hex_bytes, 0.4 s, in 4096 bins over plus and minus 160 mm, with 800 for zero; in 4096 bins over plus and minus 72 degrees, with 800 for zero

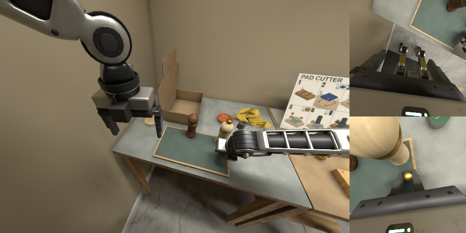R 225 473 284, 10 91 40, 97 0 -24, 24. L -101 240 204, 0 100 0, 100 0 -7, 110. Base. Camera 507, 0 67 74, 100 0 0

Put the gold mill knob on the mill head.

8637FB7208198017C6FFF800800800800800800000800800800
